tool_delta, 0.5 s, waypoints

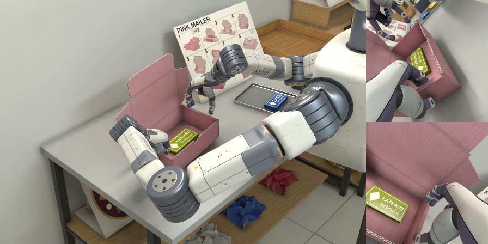R 56 837 1389, -1 100 0, -79 -1 61, 64, tips 15 7 125, 24 86 125, 6 87 126, -10 40 66, -21 39 59. L -76 928 1225, 3 99 17, -60 15 -79, 5, tips 16 -35 123, 23 -55 123, 6 -55 123, -11 -44 56, -22 -42 51. Base. Camera 967, 0 54 84, 100 0 0

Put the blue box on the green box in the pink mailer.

R375469505501500497500t500499500i500500500m500500500r500500500l500499500 L502501512501502499495t501483494i500503499m500503499r500500500l501501501 B500500500
